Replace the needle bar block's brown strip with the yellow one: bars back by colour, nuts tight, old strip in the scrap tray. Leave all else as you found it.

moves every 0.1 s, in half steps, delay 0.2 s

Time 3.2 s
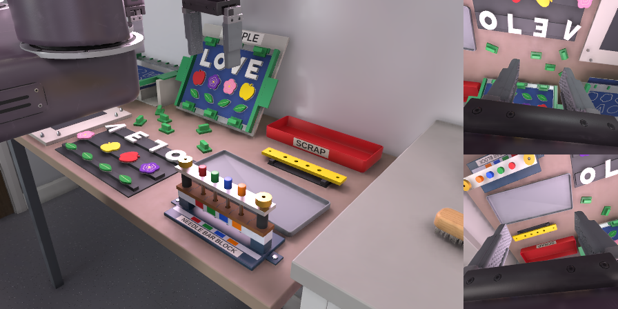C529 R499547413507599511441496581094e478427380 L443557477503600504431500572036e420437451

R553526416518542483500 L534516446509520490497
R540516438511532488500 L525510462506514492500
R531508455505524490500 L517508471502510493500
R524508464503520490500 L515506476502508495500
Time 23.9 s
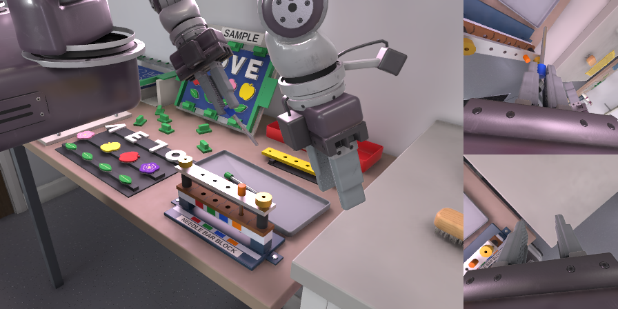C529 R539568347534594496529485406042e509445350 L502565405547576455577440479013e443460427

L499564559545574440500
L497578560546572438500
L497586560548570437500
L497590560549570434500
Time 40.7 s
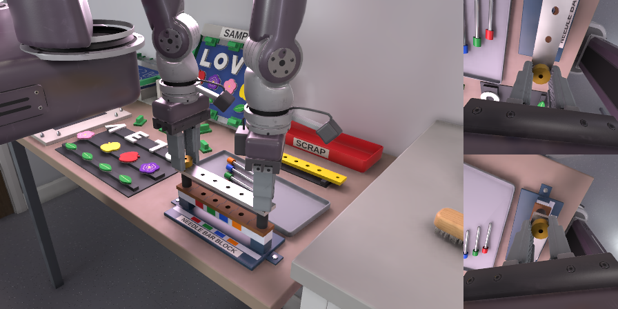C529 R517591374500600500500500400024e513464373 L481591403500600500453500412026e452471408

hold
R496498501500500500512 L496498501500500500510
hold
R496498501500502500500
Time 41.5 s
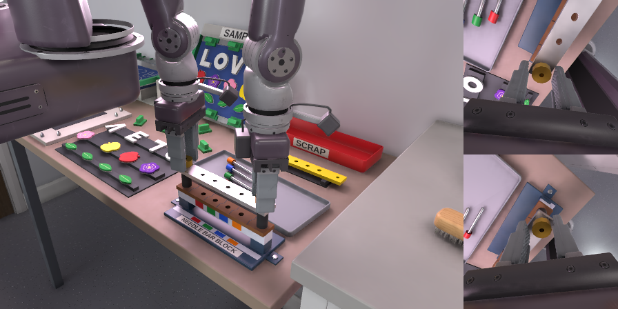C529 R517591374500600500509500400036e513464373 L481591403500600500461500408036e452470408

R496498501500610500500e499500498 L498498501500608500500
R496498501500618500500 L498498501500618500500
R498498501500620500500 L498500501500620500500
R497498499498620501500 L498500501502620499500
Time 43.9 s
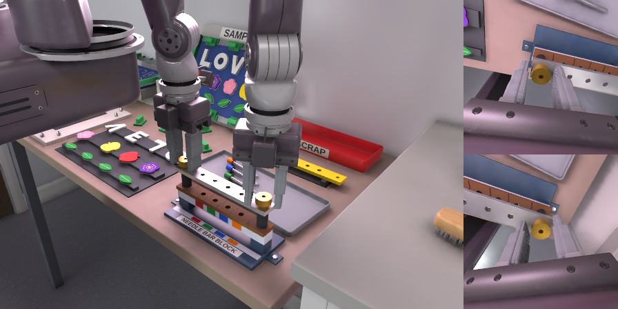C529 R517591374500600500595500470036e509464371 L481591403500600500571500430036e453470408

R498498501500588500500 L498500501500588500500
R496498501498538501464 L497500499500540500464
L497498499
hold
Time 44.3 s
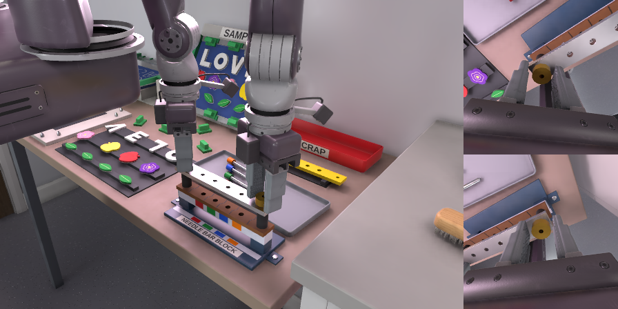C529 R517591374500600501551501414036e509464371 L481591403500600500507500400036e453470408

hold
hold
hold
hold
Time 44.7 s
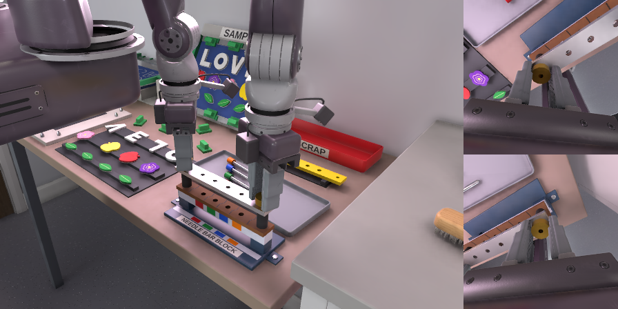C529 R517591374499600500551500414026e509464371 L481591403500600500506500400024e453470408

R496498501502468499500 L498498501500470500500
R496498501502420499500 L498498501500420500500
R496498501502388499500 L498498501500390500500
R496498501502378499500 L499498503500380500500
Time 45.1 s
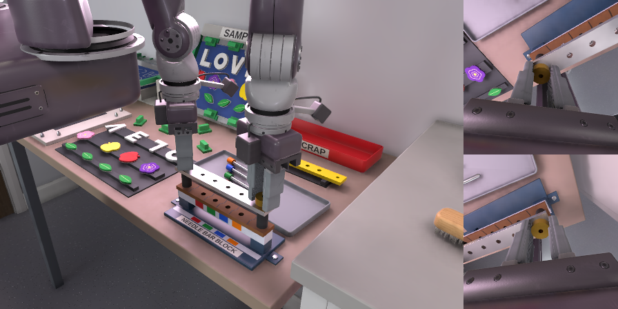C529 R517591374500600500564500423026e509464371 L481591403500600500522500402024e453470408

R496498501502380499500 L497498503500380500500
R496498501500380500500 L497498503498380501500
R496498501500382500500 L497498503497380499500
R496498501500382500500 L497498503500378500500
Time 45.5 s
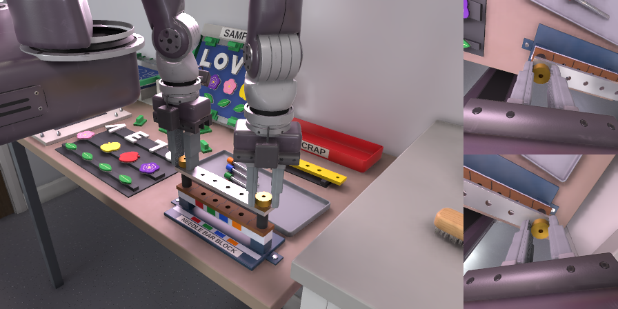C529 R517591374500600500600500503026e508464371 L481591403500600500590500455024e453470408

R498498501500382500500 L497498503500380500500e496502499
R498498501501382502500 L497498503500380500500
R498498501501382502500 L497498503498380501500
R498498501500382500500 L495498504498380501500
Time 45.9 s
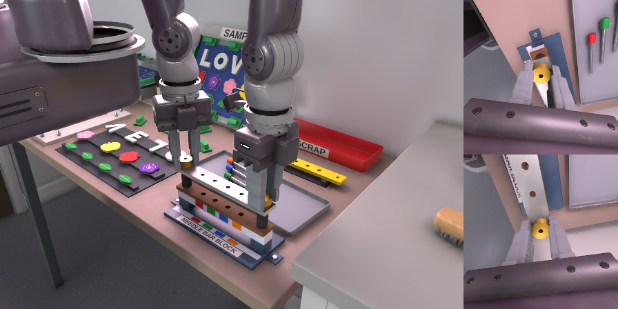C529 R517591374500600500560500580026e508464371 L481591403500600500590500543024e453470408

R498498501500382500500 L494498502498380501500
R498498501500382500500 L494498502498382501500
R498498501502380499500 L494498502498380501500
R498498501502382499500 L494498502498380501500
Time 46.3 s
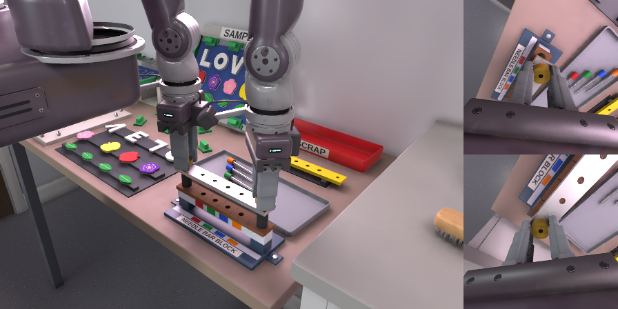C529 R517591373500600499464500593026e509464371 L481591403500600501512499599024e453470408

R498498501500382500500 L494498502497382499500
R496498501501380502500 L494498502497380499500
R496498501501384502500 L494498502497382499500
R496498501501392502500 L496498499497388499500
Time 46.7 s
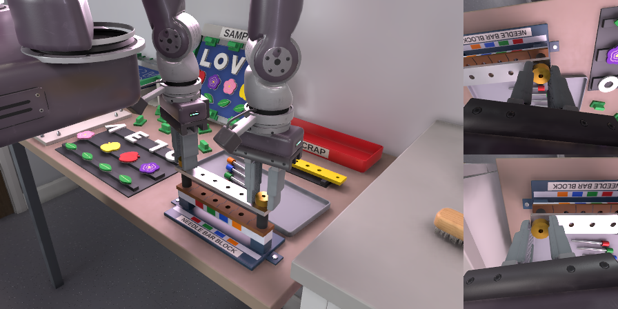C529 R517591373500600500405500530026e511464372 L481591403500600501430499572024e453470408

R498498501500394500500 L496498499497392499500
R498498501499388498500 L496498499497388499500
R498498501502384499500 L496498499497382499500
R496498501502382499500 L496498499497380499500
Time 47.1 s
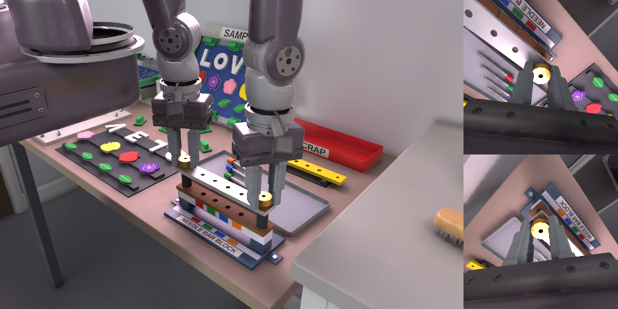C529 R517591374500600500409500460026e508464371 L481591403499600501400499507024e453470408

R496498501502382499500 L496498501497382499500
R496498501502380499500 L496498501497380499500
R496498501500400500500 L498498501498398501500
R496498501500446500500 L498498501500444500500
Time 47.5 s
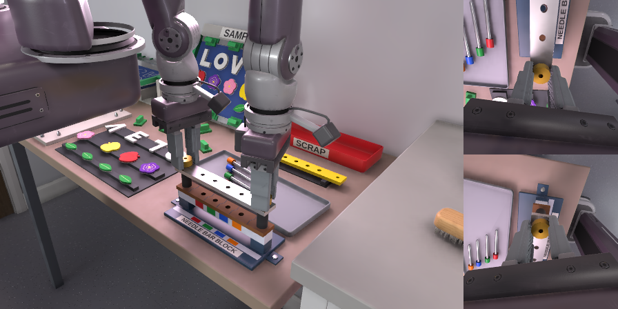C529 R517591374500600500474500403026e508464371 L481591403500600500432500427024e453470408

L498498501500484500500
hold
hold
R497498499500502500510 L498498501500500500512
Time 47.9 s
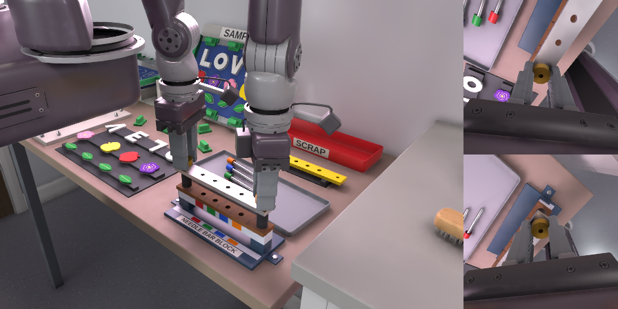C529 R517591374500600500510500400026e508464371 L481591403500600500462500407024e453470408

hold
R498498501
hold
R498498501500520500500 L497498499500520500500
R497498499500564500500 L498498501500566500500
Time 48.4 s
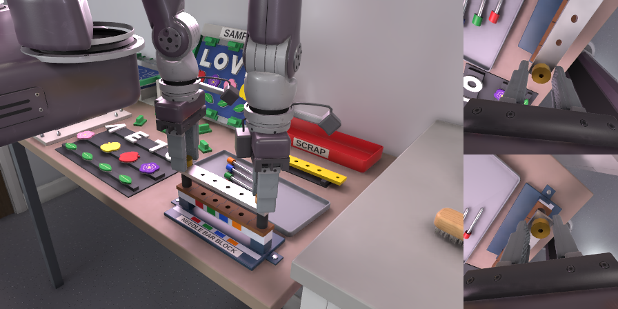C529 R517591374500600500509500400036e508464371 L481591403500600500463500407036e453470408

R496498499500602500500 L498498501500602500500
R496498501500618500500 L496500501500616500500
R498498501499622498500 L496498499500620500500
R498498501499620498500 L498498501502622499500
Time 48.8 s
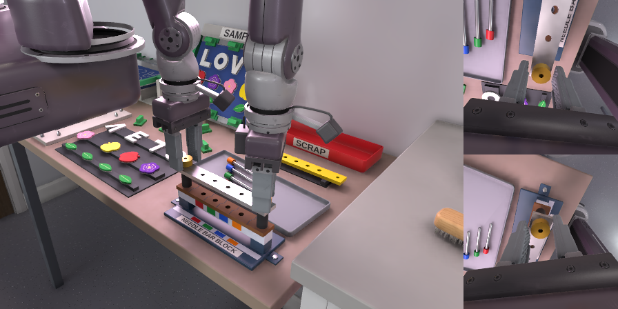C529 R517591374500600500457500410036e509464371 L481591403500600500420500440036e453470408

R498498501500618500500 L498498501501622497500e492504501
R497498499500618500500 L497500499500620500500
R497498499498620501500 L498500501500620500500
R496498501498618501500 L498498501500618500500
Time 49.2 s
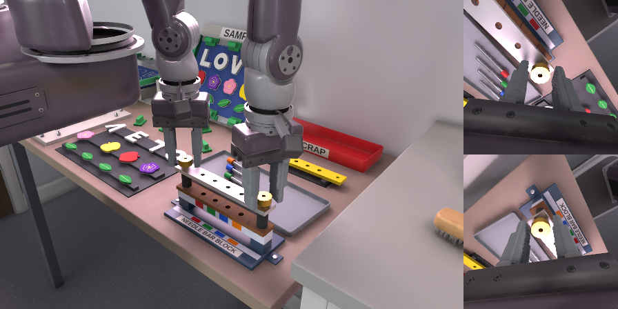C529 R517590374500600500406500467036e508464371 L481591403500600500401500514036e453470408

R498500501499618498500 L498498501502618499500
R498500501499618498500 L498498501502620499500
R498498501500618500500 L497498499502620499500
R496496501500618500500 L496498499502620499500
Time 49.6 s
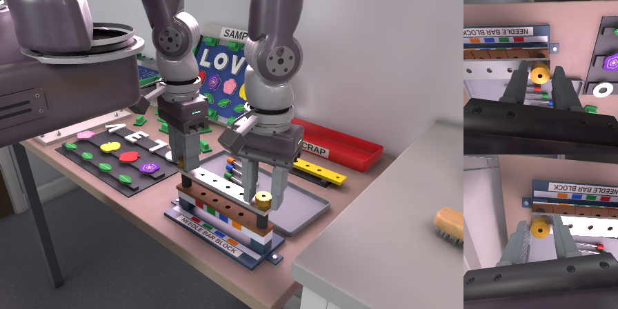C529 R517591374500600500422500563036e509464371 L481591403500600500459500591036e452470408

R497498499500620500500 L497498499500620500500
R498498501500618500500 L498498501500620500500
R498498501500618500500 L498500501502620499500
R498498501500620500500 L498500501502620499500
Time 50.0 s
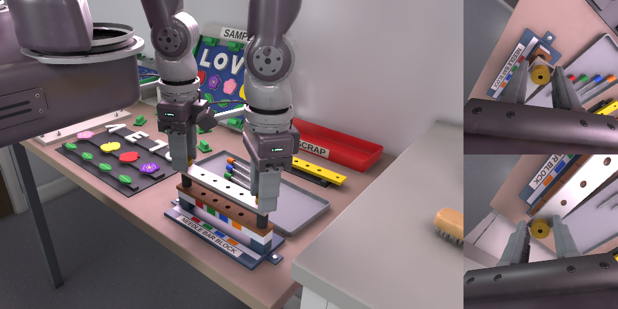C529 R517591374500600500490500599036e509464371 L481591403500600500536500593036e452470408

R498498501500618500500 L498498501502620499500
R498498501500618500500 L498498501502620499500
R498498501500618500500 L497498499500620500500
R498498501500620500500 L497498499500622500500
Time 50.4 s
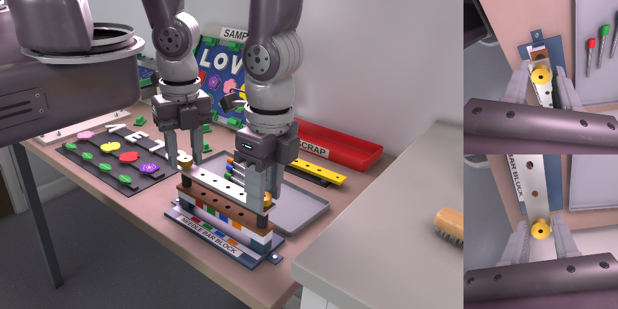C529 R517591374500600500578500562036e509464371 L481591403500600500598500519036e453470408

R497498499500620500500 L498500501502620499500
R497498499498618501500 L498500501502618499500
R498498501497618499500 L498498501500618500500
R498498501499618498500 L496498501500620500500
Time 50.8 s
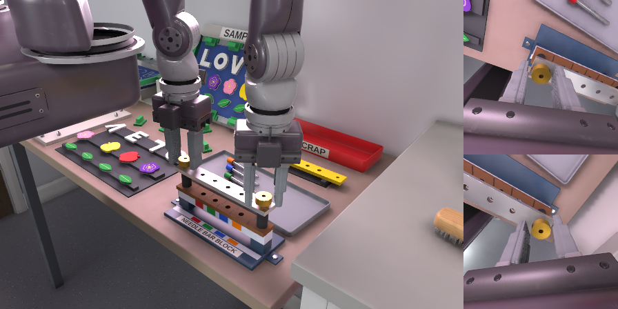C529 R517591374500600501597501477036e509464371 L481591403500600500576500435036e453470408

R498498501500600500500 L496498501499602498500
R498498501500554500500 L497498499499556498500
R498498501500514500464 L497498499500516500464
hold
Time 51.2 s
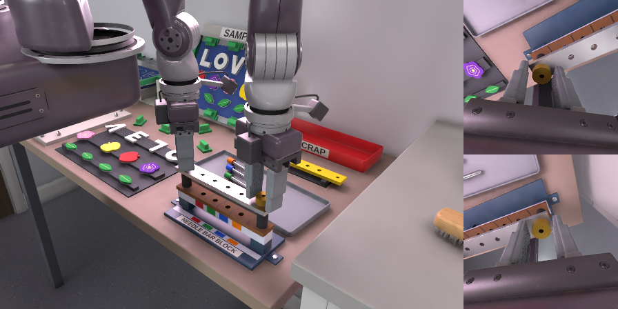C529 R517591374500600500552500415036e509464371 L481591403500600500508500400036e453470408

L498500501
hold
R496498501500482500500 L498500501500482500500
R496498501500436500500 L498500501500436500500
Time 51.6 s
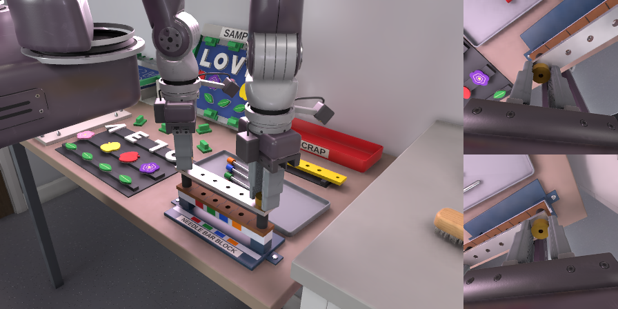C529 R517591374500600500551500414025e509464371 L481591403500600500506500400026e453470408

R496498501500396500500 L498500501500396500500
R496498501500382500500 L499500503500382500500
R496498499502378499500 L499500503500380500500
R496498499502380499500 L499500503497380499500
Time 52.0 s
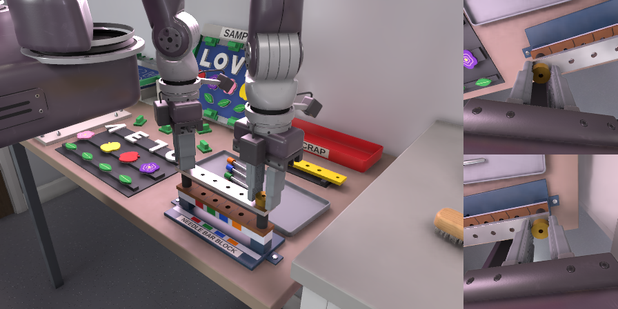C529 R517591374500600500588500452025e509464371 L481591403500600500556500417026e453470408

R496498499500382500500 L497500503497380499500
R497498499500382500500 L497498503500380500500
R497498499500380500500 L497498503500380500500
R497498499500380500500 L497498503500380500500
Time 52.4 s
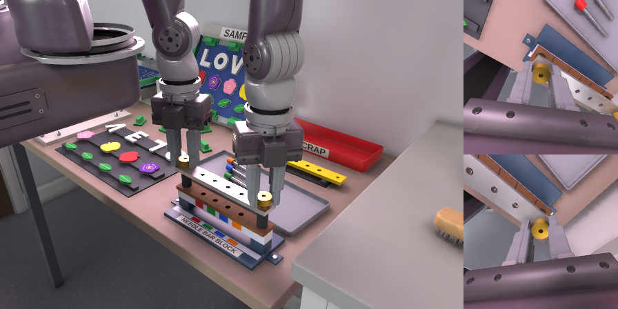C529 R517590374500600501596500529025e508464371 L481591403500600500598500481026e453470408

R498498501500382500500 L495498504498380501500
R498498501500382500500 L495498504498378501500
R498498501502382499500 L495498504498380501500
R498498501502382499500 L494498502499380503500
